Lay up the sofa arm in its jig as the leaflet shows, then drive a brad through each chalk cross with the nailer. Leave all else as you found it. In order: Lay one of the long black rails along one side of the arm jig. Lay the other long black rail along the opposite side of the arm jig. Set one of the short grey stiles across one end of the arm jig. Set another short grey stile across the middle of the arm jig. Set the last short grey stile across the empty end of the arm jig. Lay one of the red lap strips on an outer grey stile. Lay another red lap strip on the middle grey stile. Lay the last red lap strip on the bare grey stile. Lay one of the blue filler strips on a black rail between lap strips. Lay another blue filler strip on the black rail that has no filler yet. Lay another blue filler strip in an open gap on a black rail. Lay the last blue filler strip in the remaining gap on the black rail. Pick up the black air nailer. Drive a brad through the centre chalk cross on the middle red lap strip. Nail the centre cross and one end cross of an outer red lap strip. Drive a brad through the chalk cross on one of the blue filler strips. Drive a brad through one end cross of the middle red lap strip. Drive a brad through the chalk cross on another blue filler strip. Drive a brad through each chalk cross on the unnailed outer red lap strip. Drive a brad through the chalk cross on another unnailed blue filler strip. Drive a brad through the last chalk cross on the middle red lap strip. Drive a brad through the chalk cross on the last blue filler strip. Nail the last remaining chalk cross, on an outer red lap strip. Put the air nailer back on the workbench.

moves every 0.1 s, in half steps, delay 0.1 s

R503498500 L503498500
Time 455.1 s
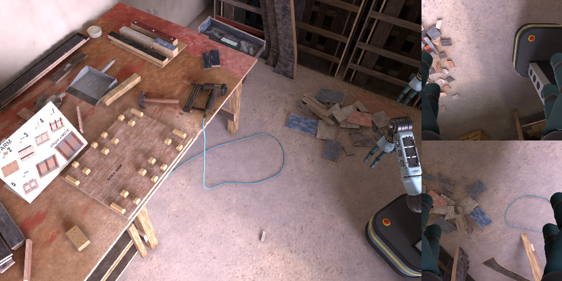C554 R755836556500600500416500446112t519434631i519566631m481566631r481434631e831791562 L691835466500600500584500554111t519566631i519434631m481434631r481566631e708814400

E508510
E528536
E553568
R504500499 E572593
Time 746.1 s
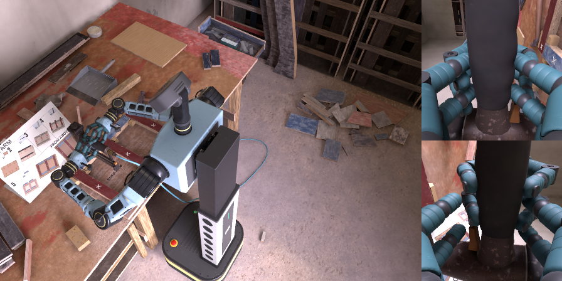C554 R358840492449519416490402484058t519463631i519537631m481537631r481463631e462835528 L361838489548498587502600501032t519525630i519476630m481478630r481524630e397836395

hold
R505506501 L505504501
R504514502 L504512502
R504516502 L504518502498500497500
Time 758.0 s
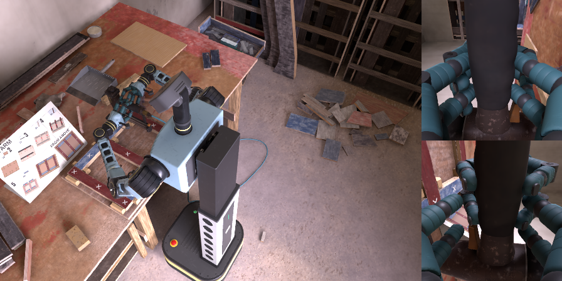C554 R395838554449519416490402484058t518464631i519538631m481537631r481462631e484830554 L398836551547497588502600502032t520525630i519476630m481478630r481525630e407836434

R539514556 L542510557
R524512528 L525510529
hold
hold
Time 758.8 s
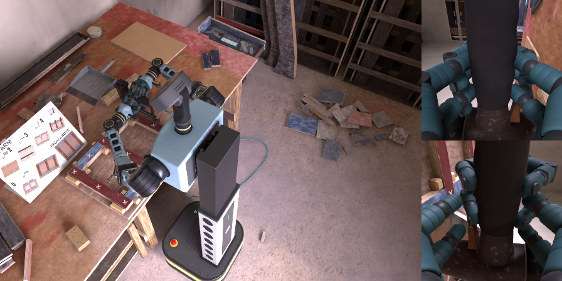C554 R401840565449519416490402484058t518464631i519538631m481537631r481463631e484827556 L404838561547497588502600502032t520525630i519476630m481479630r481525630e410833442

hold
hold
hold
hold
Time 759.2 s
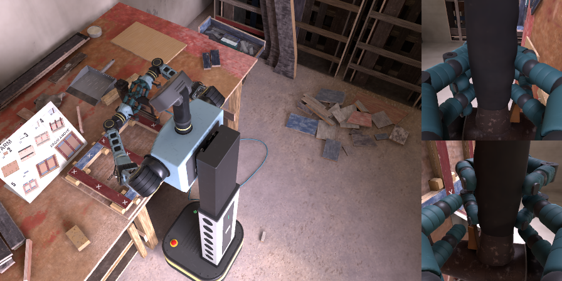C554 R401840565449519416490402484058t518464631i519538631m481537631r481463631e484827556 L404838561547497588502600502032t520525630i519476630m481479630r481525630e410833442

hold
hold
hold
hold
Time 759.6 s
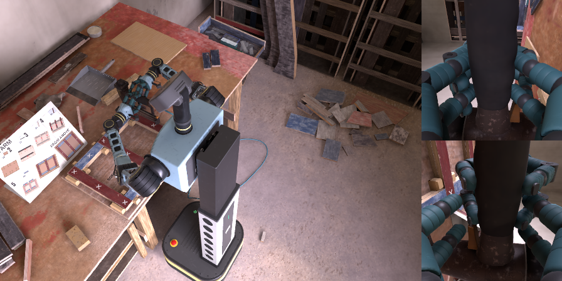C554 R401840565449519416490402484058t518464631i519538631m481537631r481463631e484827556 L404839561547497588502600502032t520525630i519476630m481479630r481525630e410833442

hold
hold
hold
Lt499466484m500546466
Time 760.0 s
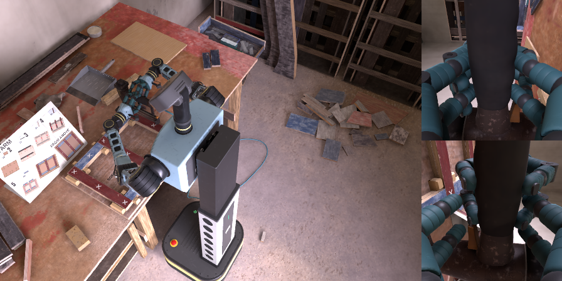C554 R401840565449519416490402484058t518464631i519538631m481537631r481463631e484827556 L404839561547497588502600502032t520525630i519476630m481479630r481525630e410833442

hold
hold
hold
R502506496 L501500495
R502514496 L501508495
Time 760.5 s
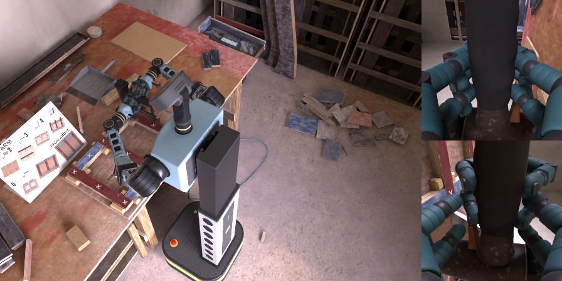C554 R401840565449519416490402484058t518464631i519538631m481537631r481463631e484827556 L404839561547497588502600502032t519525630i519476630m481478630r481525630e410833442

R504516495 L502514496500500496500
R503512493 L502516496498500492500
R505510492 L504514495493500488500
R503508493 L501516495492500486500i501545473r501451467
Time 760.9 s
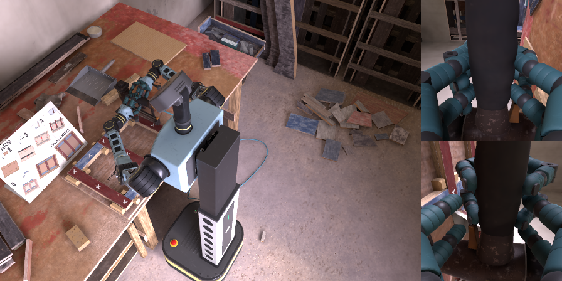C554 R401843565449519416490402484058t518464631i519538631m481537631r481463631e484827556 L404841561547497588505600501032t519525630i519476630m481478630r481524630e411833443

R502506496 L501514495493500488500
Li501545473m501548465r501453468
hold
Rt500506500i500494500m500494500r500506500
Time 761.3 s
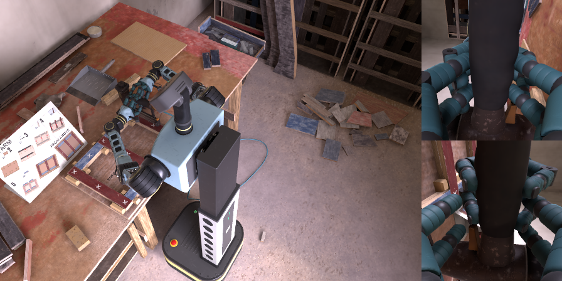C554 R401844564449519416490402484058t518464631i519538631m481537631r481463631e483827556 L405843561547497588508600499032t518525630i519476630m481476630r481522630e411833443

Rt500512500i500488500m500488500r500512500 L499504498
Rt500512500i500488500m500488500r500512500
Rt500506500i500496500m500492500r500501500
Rt500504499i500487497m500487497r500514497
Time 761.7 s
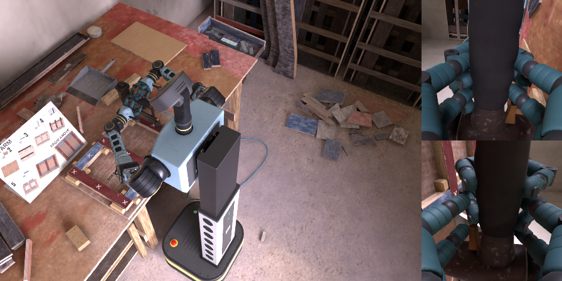C554 R401844564449519416490402484041t518475631i519532632m481531631r481467632e483827556 L405843561547497588508600499032t518525630i519476630m481476630r481522630e411832444

Rt500515494i500468488m500469488r500534488
Rt500527487i500452475m500453475r500550474
Rt500527487i500451471m500451471r500551471
Rt500520491i500461481m500461481r500537482 L498502497
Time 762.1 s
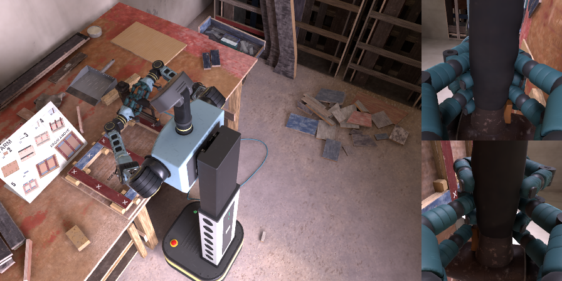C554 R401844564449519416490402484033t518480628i519528631m481528630r481473630e483827556 L405843561547497588508600499032t518525630i519476630m481476630r481522630e411832444

R500496500t500506498i500485496m500486496r500513496 L498494497498500501500
R500488500t500498500i500501500m500501500r500498500 L498484497502500508500
R500476500t500496501i500503500m500503500r500496500 L498468497506500510500
R502464496t500494501i500504500m500504500r500498500 L503456493505500509500
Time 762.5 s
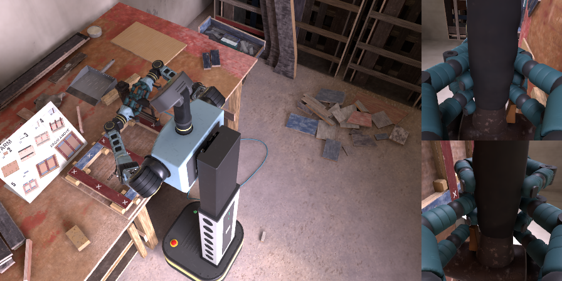C554 R401843564449519416490402484038t518478629i519531631m481531630r481467631e483827556 L404841561547498588504600501032t519525630i519476630m481477630r481523630e411833443

R523458484t500483502i500512500m500512500r500491500e534506505 L524450481506500506500e492516472
R548454468i500511500m500510500r500491500e564518501 L547448466
R568456454i500506500m500506500r500493500 L568450454
R574458452i500501500r500499500 L574452452
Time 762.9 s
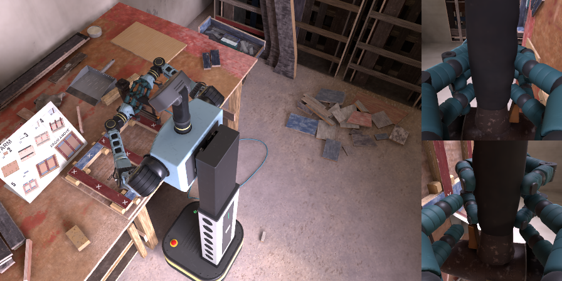C554 R406836562449519416490402483064t518462631i519541631m481540631r481458631e493830556 L409835558547498588502600502032t519525630i519476630m481478630r481524630e410837436

R560468475i500499500 L555462464
R543480502r500502500 L530474480
R537486529
R540488543500498500500t500499500
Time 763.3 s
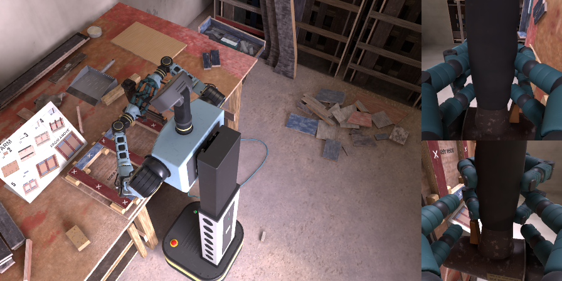C554 R415832561449519416490402484064t518461631i519541631m481540631r481459631e500831556 L416831553547497588502600502032t519525630i519476630m481478630r481524630e411840431

R561488542
R585490535
R611496524e578484509
R629500515e602476506
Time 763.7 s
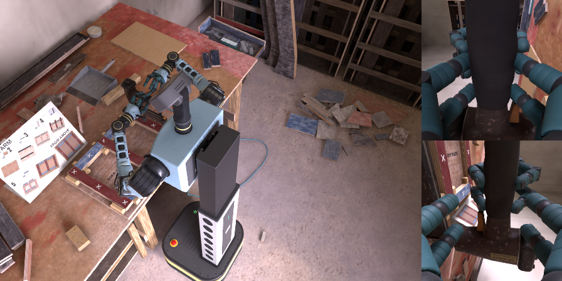C554 R427831568449519416490402483065t518460631i519540631m481540631r481460631e508829558 L416831554547497588502600502032t519525630i519476630m481478630r481524630e411840431

R641502512e608474497 L502494496501500502500
R646504509e605472488
R648504508e602462487
R645504507e593462483
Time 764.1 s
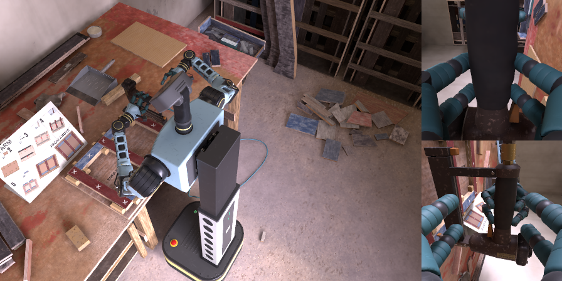C554 R450832571448519417490402483065t518460631i519540631m481540631r481460631e526824556 L416831554547497588502600502032t519525630i519476630m481478630r481524630e411840431

R641502508e582458485
R628502506e568460484
R601500504e547470488
R571500501
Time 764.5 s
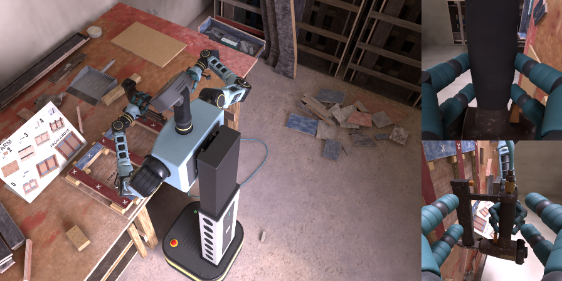C554 R471833573448519417490402483065t518460631i519540631m481540631r481460631e539818553 L416831554547497588502600502032t519525630i519476630m481478630r481524630e411840431

R541498498
hold
hold
hold
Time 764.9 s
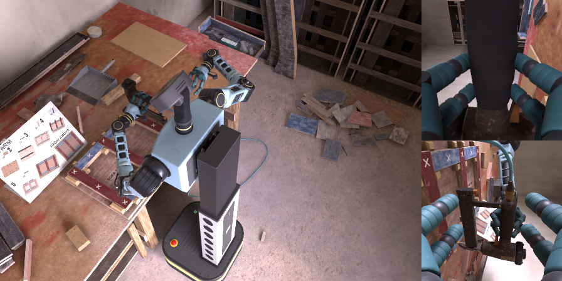C554 R475833573449519416490402483065t518460631i519540631m481540631r481460631e541817552 L416831554547497588502600502032t519525630i519476630m481478630r481524630e411840431

hold
B500500498
B500499492
B500497484
B500495475
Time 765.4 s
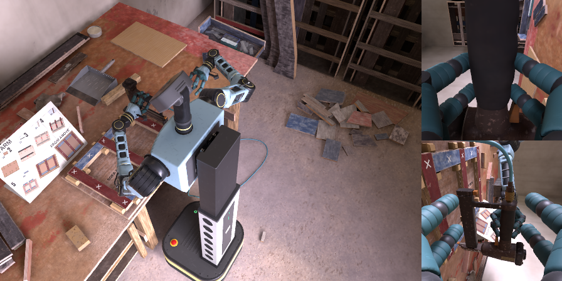C554 R478833574447519417490402484065t518460631i519540631m481540631r481460631e543817551 L419831555549497587502600502032t519525630i519476630m481478630r481524630e411840433

B500493467
B500492458
B500491451
B500490444
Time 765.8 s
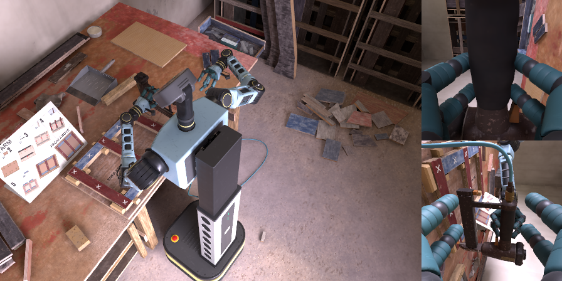C554 R496833577438519424488402485065t518460631i519540631m481540631r481460631e557817546 L435831566560497580503600502032t519525630i519476630m481478630r481524630e411840445

B499488439
B499487433
B499487428
B500486424
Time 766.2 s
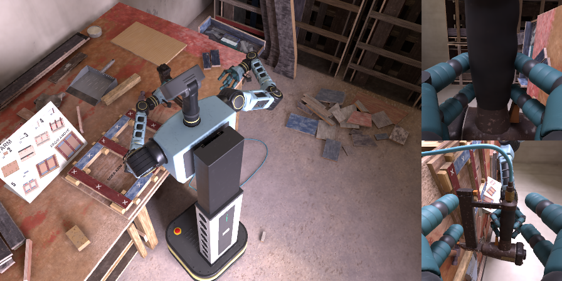C554 R525833576424519438485402488065t518460631i519540631m481540631r481460631e579817534 L463831578574497567503600501032t519525630i519476630m481478630r481524630e416840465

B500485421
B499485419
B499485418
B499485418
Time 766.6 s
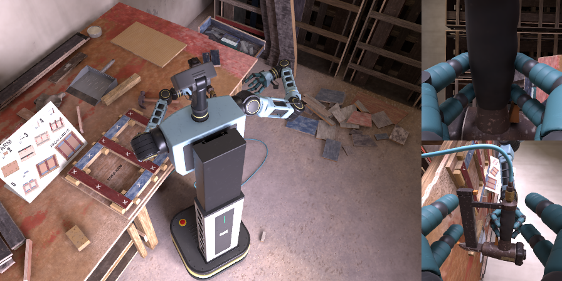C554 R559833569411519458483402492065t518460631i519540631m481540631r481460631e602817514 L499831585588497547503600500032t519525630i519476630m481478630r481524630e426840486

B499485419
B499485420
B500485422
R497498495 B500486426
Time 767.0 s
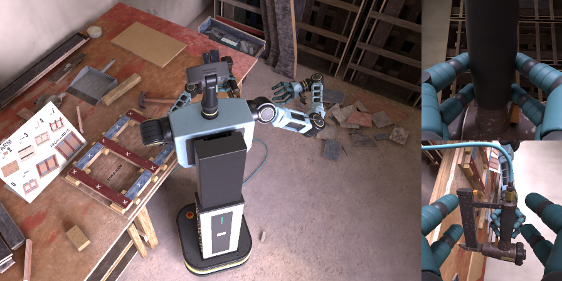C554 R591833552404519481481402496065t518460631i519540631m481540631r481460631e619817490 L536831583597497524503600500032t519525630i519476630m481478630r481524630e442840505

B499487431
B499488436
B500489441
B500491447
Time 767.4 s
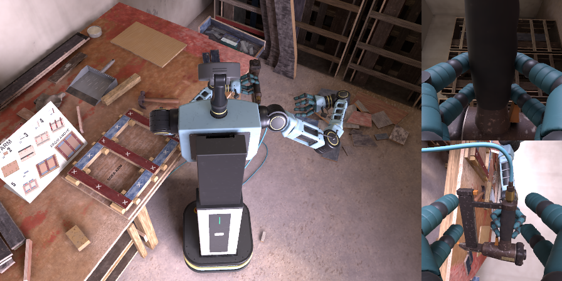C554 R613833534402519501481402500065t518460631i519540631m481540631r481460631e628818467 L565831575600497504503600499032t519525630i519476630m481478630r481524630e457840517

B500492455
B500493463
Li501545472m501547464r501452468 B500494471
B500496479
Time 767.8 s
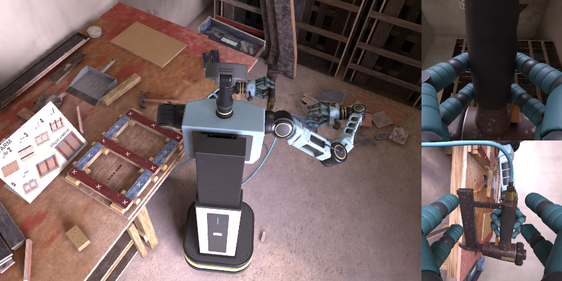C554 R624833522403519512481402502065t518460631i519540631m481540631r481460631e631818453 L582831568600497493503600499032t519525630i519476630m481478630r481524630e468840522

B500498488
hold
hold
hold
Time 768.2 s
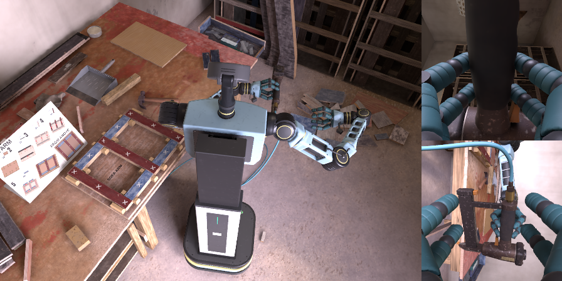C554 R625833519403519514481402503065t518460631i519540631m481540631r481460631e631818451 L584831566600497491503600499032t519525630i519476630m481478630r481524630e469840523

Li501545472m501546464r501452468
Li501545472m501546464r501452468
Li501545472m501546464r501452468
Li501545472m501546465r501452468
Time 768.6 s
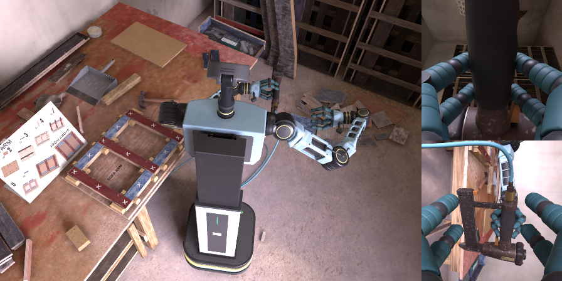C554 R626833519403519514481402503065t518460631i519540631m481540631r481460631e631817451 L584831566600497491503600499032t519525630i519476630m481478630r481524630e469840523

Li501545472m501546465r501452468
Li501545472m501546465r501452468
Li501545472m501546465r501452468
Li501545472m501546465r501452468
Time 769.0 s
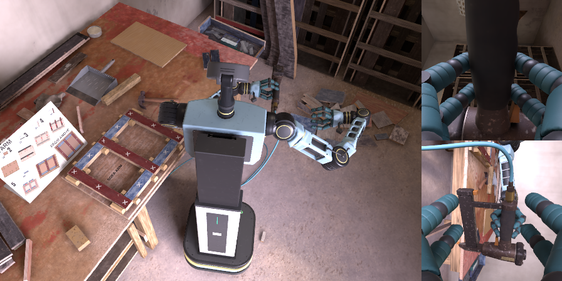C554 R625833519403519514481402503065t518460631i519540631m481540631r481460631e631817451 L584831566600497491503600499032t519525630i519476630m481478630r481524630e469840523

Li501545472m501546465r501452468
Li501545472m501546465r501452468
Li501545472m501546465r501452468
Li501545472m501546465r501452468
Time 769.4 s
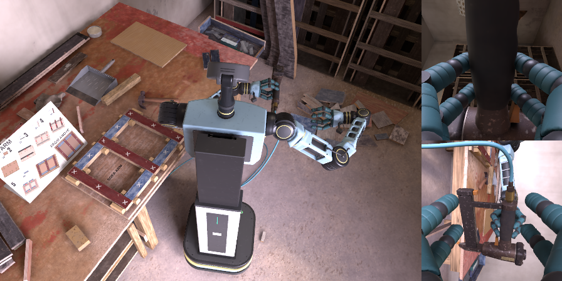C554 R625833519403519514481402503065t518460631i519540631m481540631r481460631e631817451 L584831566600497491503600499032t519525630i519476630m481478630r481524630e469840523

Li501545472m501546465r501452468
Li501545472m501546465r501452468e490490518
Li501545472m501546465r501452468e478482532
Li501545472m501546465r501452468e472474543
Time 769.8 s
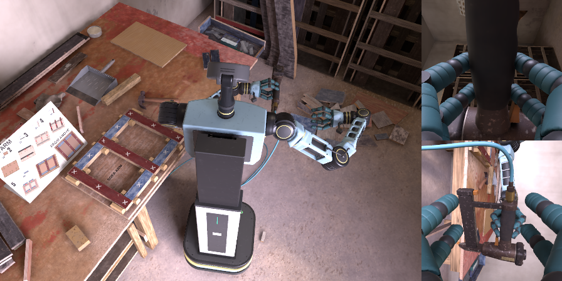C554 R625833519403519514481402502065t518460631i519540631m481540631r481460631e631818451 L584831566600497491503600499032t519525630i519476630m481478630r481524630e468839525

L498490502502498500500i501545472m501546465r501452468
L502482512502494500500i501545472m501546465r501452468
L512466529502486500500i502545472m501546465r501452468
L523448549502478500500i502545472m501546465r501452468
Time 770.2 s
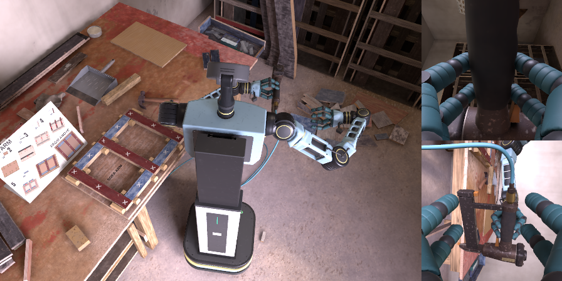C554 R625833519403519514481402503065t518460631i519540631m481540631r481460631e631818451 L585829568600497494503600498032t519525630i519476630m481478630r481525630e466836530

L535430570504470497500i502545472m501546465r501451468
L543418585504464497500i502545472m501546465r501452468
L548410592504458497500i502545472m501546465r501451468e544426552
L548406594502456500500i502545472m501546465r501452468e545406560
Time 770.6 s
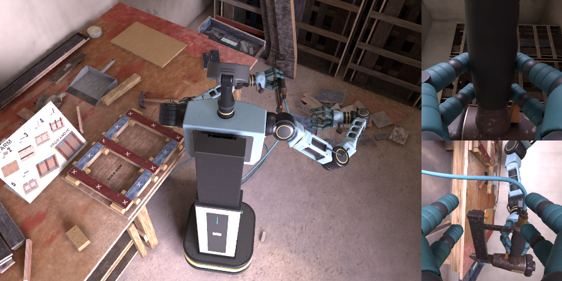C554 R625833519403519514481402503065t518460631i519540631m481540631r481460631e631818451 L593819582599497512503600499032t519525630i519476630m481478630r481524630e472828536

L547408586502458498500i502545472m501546465r501451468e541376569
L543414574502464498500i502545472m501546465r501452468e537334575
L535418576504466497500i502545473m501546465r501452468e545320558
L531418586504462499500i502545472m501546465r502452468
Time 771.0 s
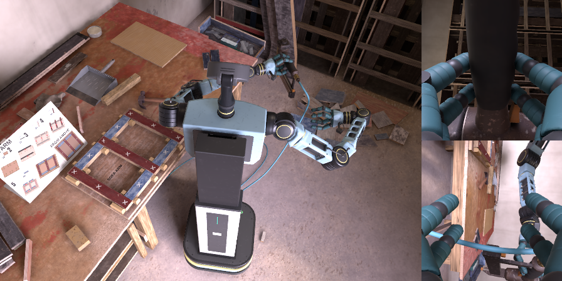C554 R625833519403519514481402503065t518460631i519540631m481540631r481460631e631818450 L602807595595497532504600498032t519525630i519476630m481478630r481525630e478806547

L529412599506458499500i502545472m501546465r502451468
L524416593505462503500t500466482i500547469m500546468
L513426577503468506500
L485450551500484514500
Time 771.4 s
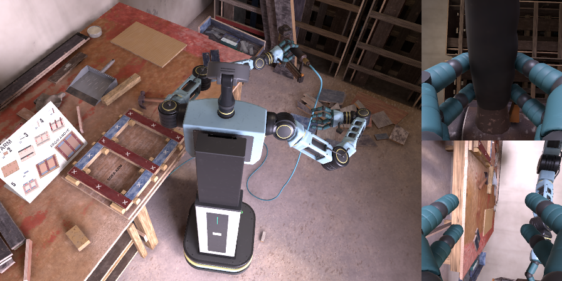C554 R626833519403519514481402503065t518460631i519540631m481540631r481460631e631818450 L607796610587498550503600499032t519525630i519476630m481478630r481525630e492788544

L453478527497496523500
L423504511494508531500
L403526500489514536500
L394536495487520538500
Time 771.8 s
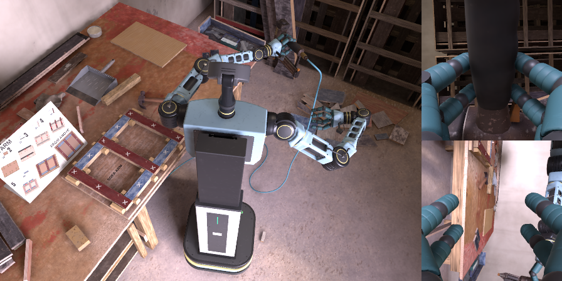C554 R625833519403519514481402503065t518460631i519540631m481540631r481460631e631818450 L599796614587512549488599496032t519525630i519476630m481479630r481525630e485776547

L396542491488522540500e415470529
L397542489488524542500e421488524
L397542489488522542500
L396540491488522542500
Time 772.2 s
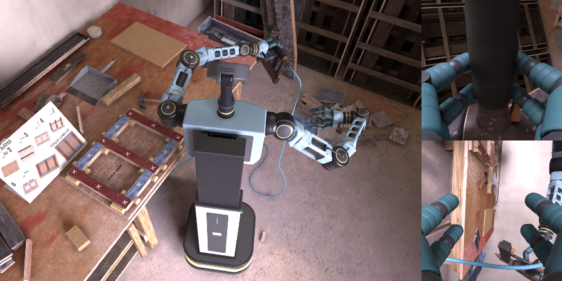C554 R625833519403519514481402503065t518460631i519540631m481540631r481460631e631817451 L583805612587535535466593491032t520525630i519477630m481479630r481525630e471772552

L396540491490524542500
L396542491490524542500
L397544489490524542500
L395550489492522544500e474498504
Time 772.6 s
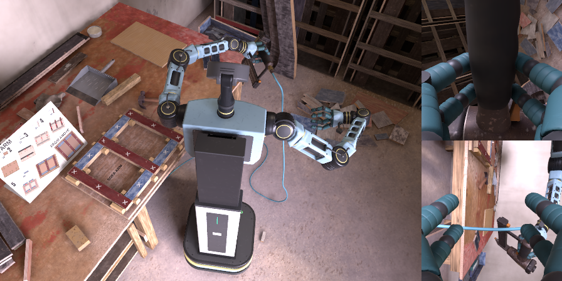C554 R625833519403519514481402503065t518460631i519540631m481540631r481460631e631817451 L567813611580556521444582490032t520525630i519477630m481479630r481525631e461773553

L395552489494522543500e480496503
L395556489497522545500e486496502
L393558490499522545500e488498502
L393564488501522544500e490500503
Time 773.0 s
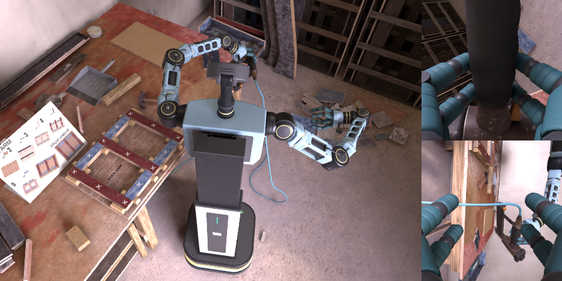C554 R625833519403519514481402503065t518460631i519540631m481540631r481460631e631818451 L550824609566574509426567496032t520525630i519477630m481479630r481525631e457772553

L393566488503522546500i500546471m500545469r500451467e492500503
L393570488503524546500e494500503
L393572488505524546500e497500505
L393574488507522546500e497502505
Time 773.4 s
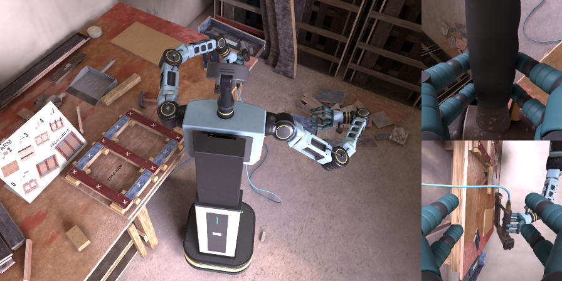C554 R625833519403519514481402503065t518460631i519540631m481540631r481460631e631818451 L533837607547588501412547506032t520525630i519477630m481479630r481525631e454772553

L393576488507522546500e499504504
L395576487507522546500e501506504
L395574487507522547500
L395576487507522546500e497518505
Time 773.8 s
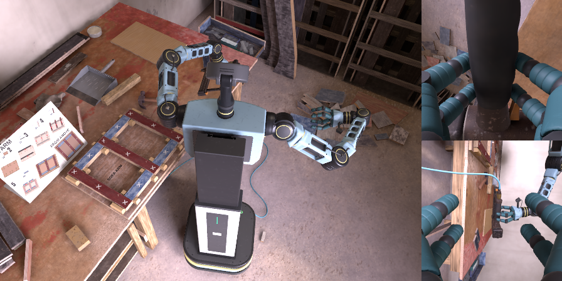C554 R625833519403519514481402503065t518460631i519540631m481540631r481460631e631818451 L517851606525597499405525519032t519525630i519477630m481478630r481525630e452773553

Re501498506 L397576487508522543500e490536503
L413580489510518529500
L436588491512512512500
L459596494512504496500t499466483i500546470m500546467
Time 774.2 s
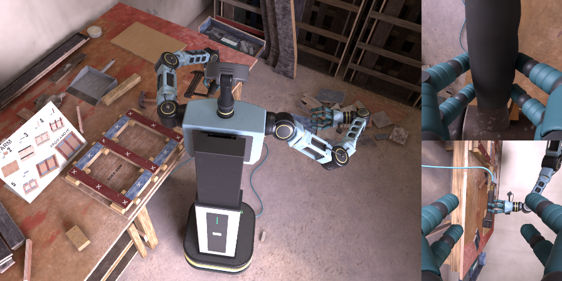C554 R625833519403519514481402503065t518460631i519540631m481540631r481460631e631818451 L502866604508600501405508529032t519525630i519476630m481478630r481525630e448779553

L479604495510500488500
L490594498e502556500
Re503498504 L495576497e518552499
L498552498e518536501
